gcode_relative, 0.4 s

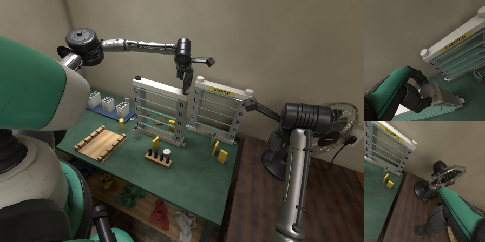R 599 -174 361, 1 -2 -100, 96 27 1, 66, tips 15 6 125, 23 87 126, 6 87 126, -10 40 66, -21 39 60. L 616 282 352, -2 3 -100, -74 -67 -1, 31, tips 15 -23 124, 24 -69 125, 6 -69 125, -10 -43 56, -22 -42 51. Base. Camera 159 -281 721, 50 61 -62, 82 -57 10

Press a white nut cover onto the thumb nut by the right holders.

T1 G91 G1 X0.0 Y0.0 Z0.0 A0.0 B0.0 C0.0 S65.4
T2 G91 G1 X0.2 Y-0.2 Z-7.0 A0.0 B0.0 C0.0 S15.3
T2 M100 (thumb) 2.1 -14.7 -8.6
T2 M100 (index) -1.1 8.9 -3.6
T2 M100 (middle) -1.1 8.8 -4.1
